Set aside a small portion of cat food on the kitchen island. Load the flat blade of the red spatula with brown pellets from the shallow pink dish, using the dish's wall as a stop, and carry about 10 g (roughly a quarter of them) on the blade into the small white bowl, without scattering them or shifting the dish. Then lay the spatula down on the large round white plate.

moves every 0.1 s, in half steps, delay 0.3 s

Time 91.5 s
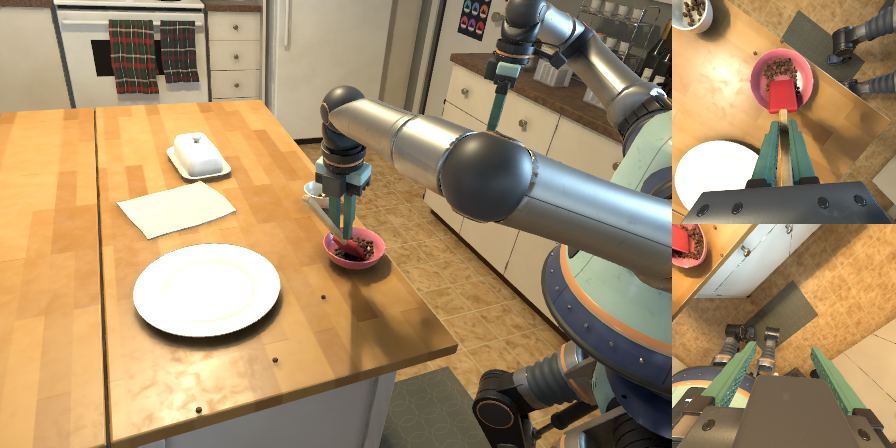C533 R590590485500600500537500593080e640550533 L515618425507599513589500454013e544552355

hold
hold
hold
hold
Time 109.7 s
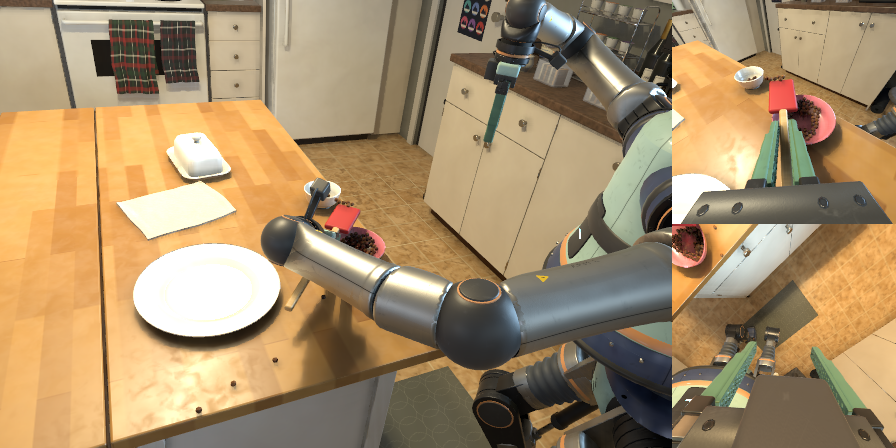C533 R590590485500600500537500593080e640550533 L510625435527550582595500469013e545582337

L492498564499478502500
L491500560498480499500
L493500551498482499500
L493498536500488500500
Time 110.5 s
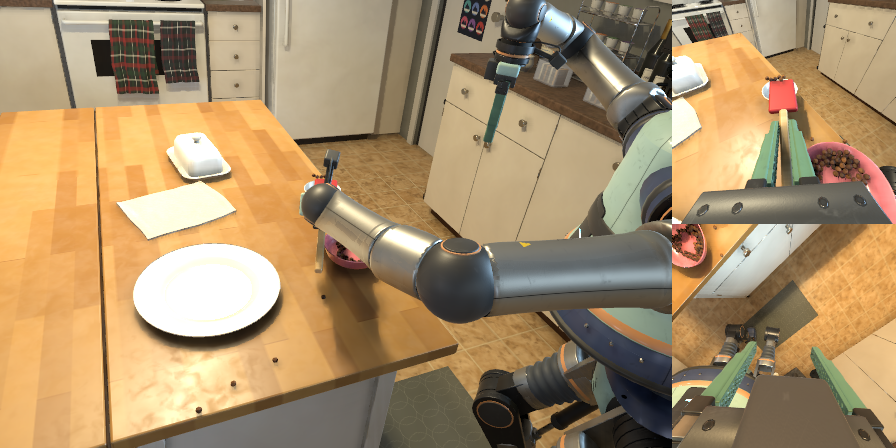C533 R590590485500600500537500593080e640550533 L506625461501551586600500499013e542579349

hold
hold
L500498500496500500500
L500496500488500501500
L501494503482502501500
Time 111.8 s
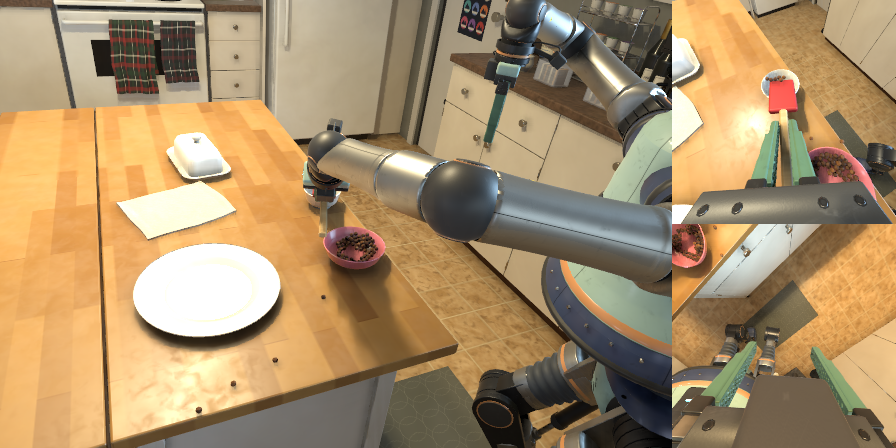C533 R590591485501600500537500593080e640550533 L506621463500577564600500500013e543560365

L499488508482500501500
L498494504491500500500
L500498500
L502502501500500500500
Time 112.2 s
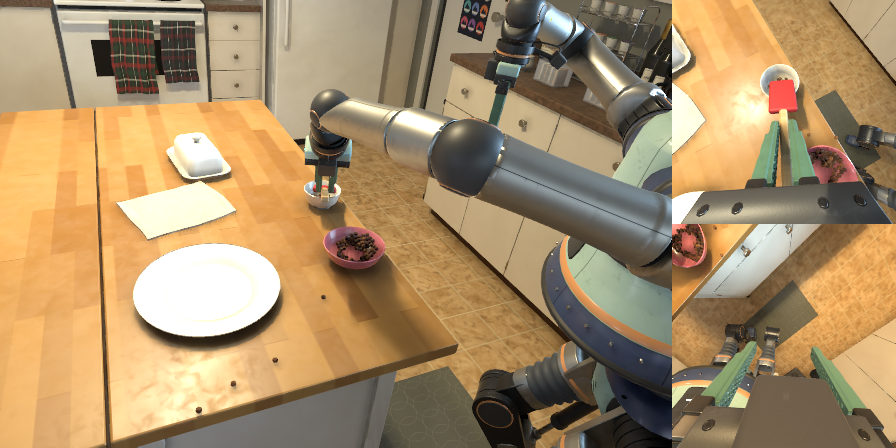C533 R590590485500600500537500593080e640550533 L506618465500587549600499500013e545556376

L500500500
hold
L499492497504500502500
L498484495506500501500
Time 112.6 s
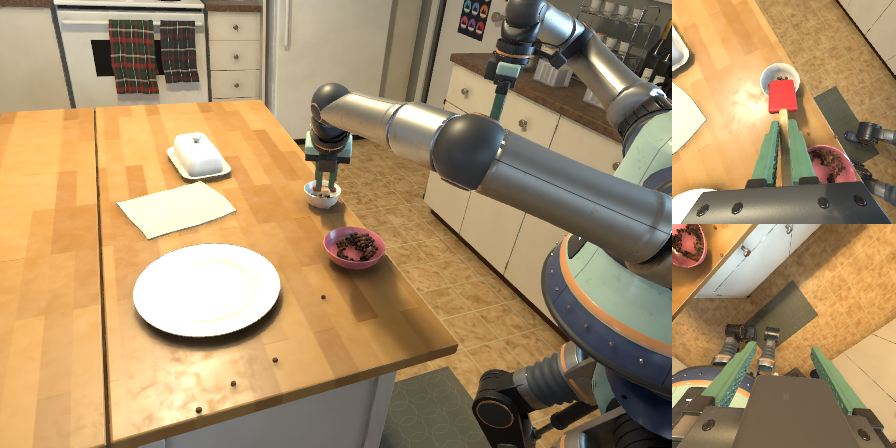C533 R590590485500600500537500593080e640550533 L506617465500588547600500500013e547555379

L493476486511498500500
L482476472515494500500
L464488452517490501500
L446500433517486501500
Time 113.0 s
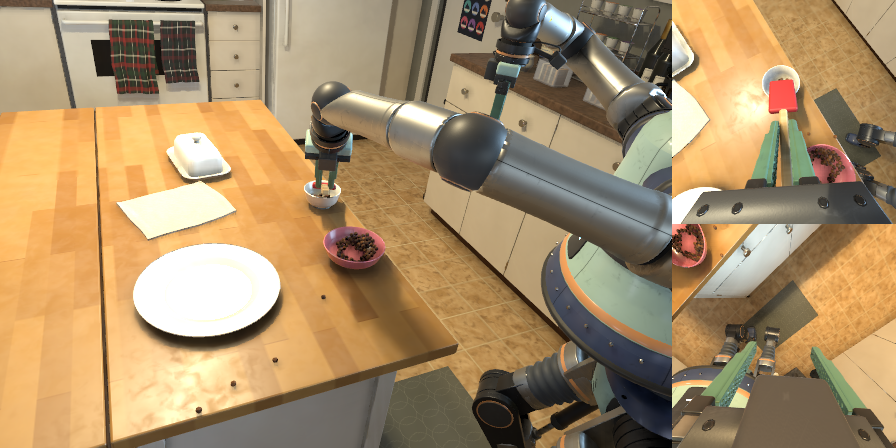C533 R590590485500600500537500593080e640550533 L506614464499586551600500501013e546554374

L435512424516484503500
L432516422515484505500
L432518420515482505500
L431518419516482503500
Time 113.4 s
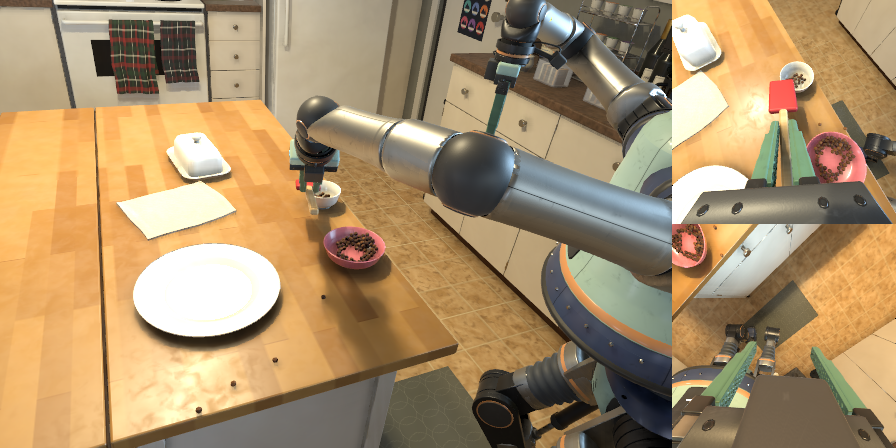C533 R590590485500600500537500593080e640550533 L497613453494580560600501509013e543555363

L432518422516482503500e501532448
L429520423514482504500e502532460
L429518423515482505500e503538464
L429520423515482505500
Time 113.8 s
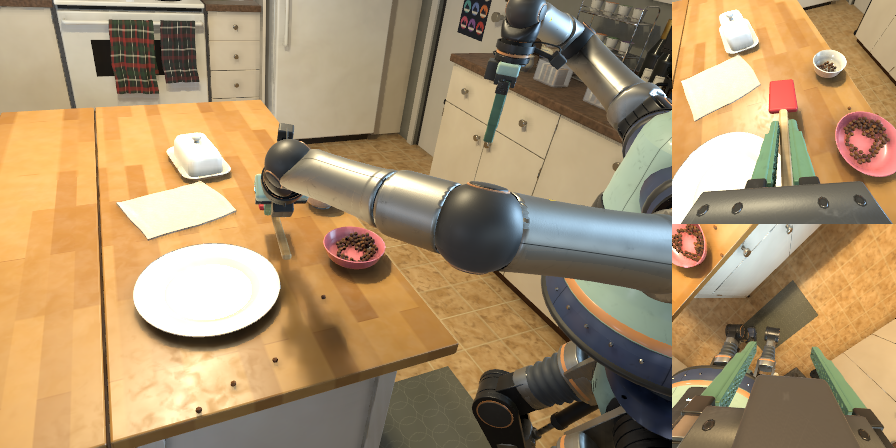C533 R590590485500600500537500593080e640550533 L482617435484572568598501522013e542561347

L435522430515482505500
L444526443514484504500
L461534459512490503500
L479540478507494503500
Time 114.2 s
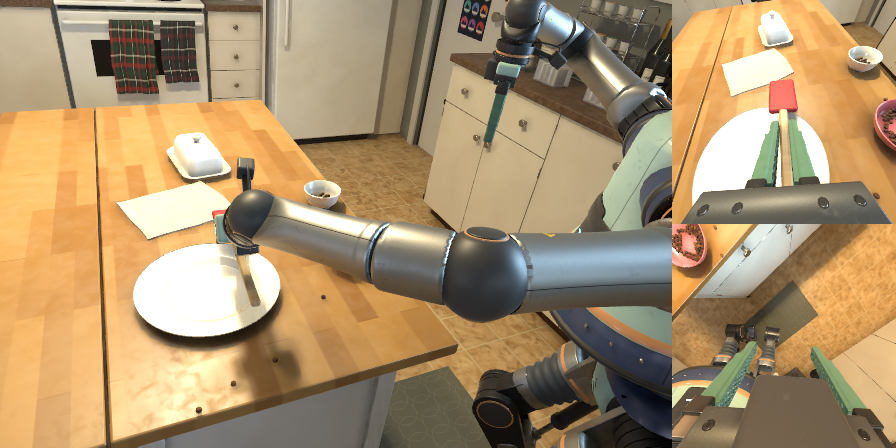C533 R590590485500600500537500593080e640550533 L467621419472563573594501535013e543569339

L492536492505498502500
L498524499
L500512500
hold
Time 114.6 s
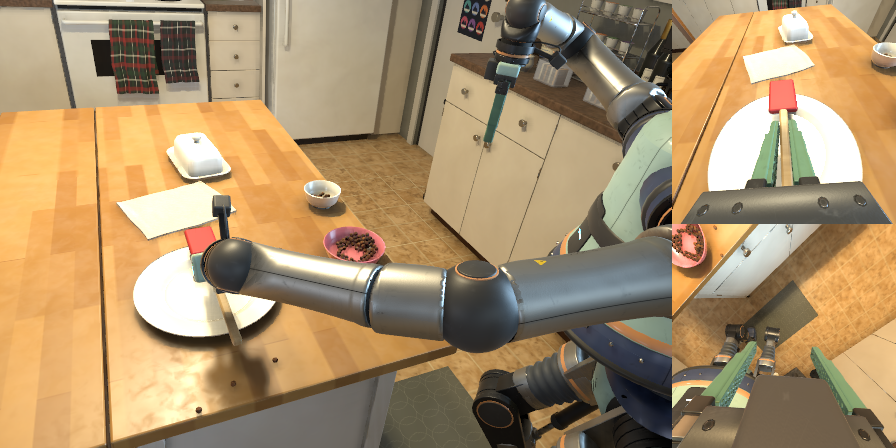C533 R590590485500600500537500593080e640550533 L460629411466556575591500541013e544580338

hold
L498502499
L498506499
L496510498
L496510498
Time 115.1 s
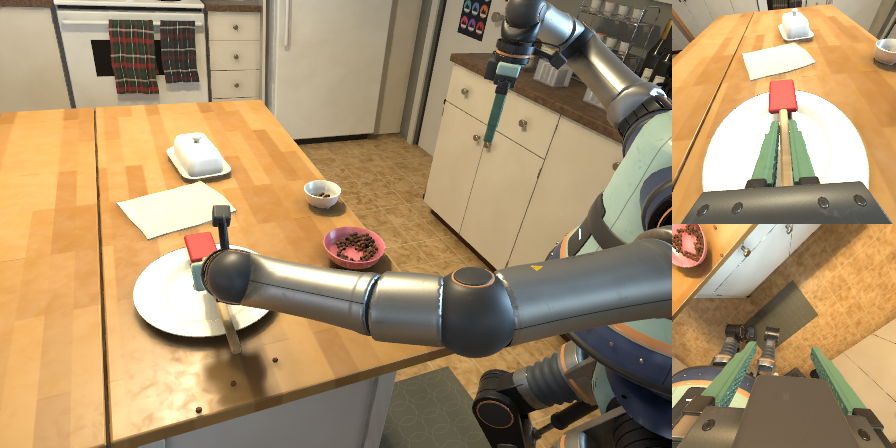C533 R590590485500600500537500593080e640550533 L460631411466556576591500541013e544581339

L498510499
L500510500
L500508500
L500500500
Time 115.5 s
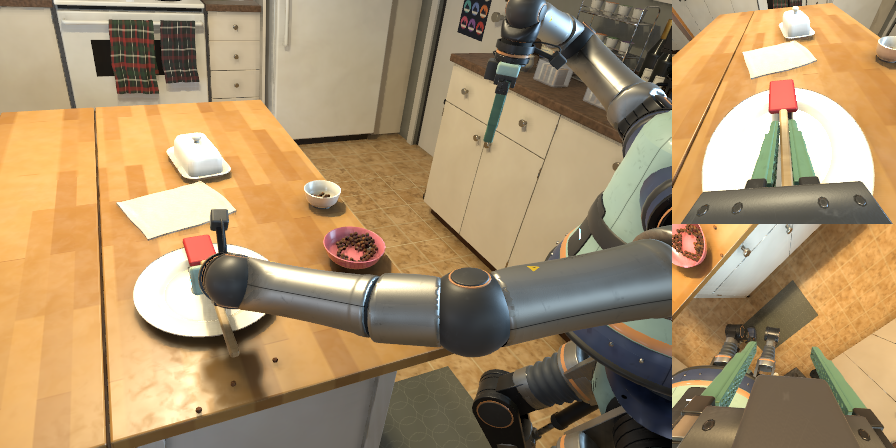C533 R590590485500600500537500593080e640550533 L459633411466556576591500541013e544582340

hold
hold
hold
hold
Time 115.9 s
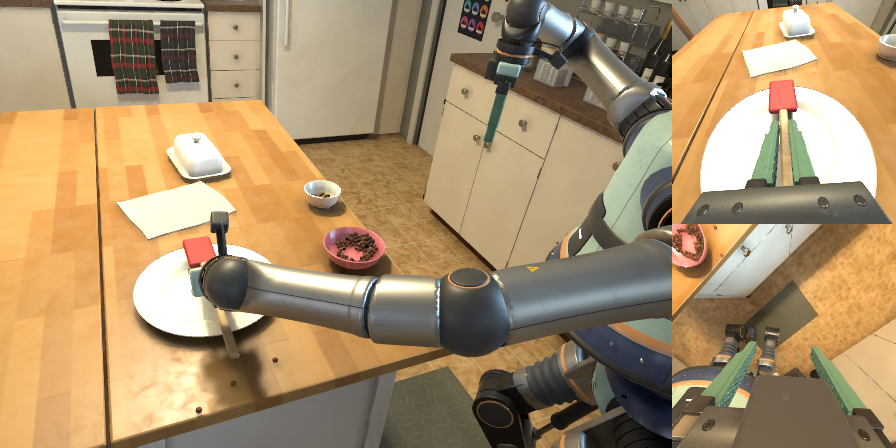C533 R590590485500600500537500593080e640550533 L459633411466556576591500541013e544583341

hold
L500500500500500500513
hold
hold
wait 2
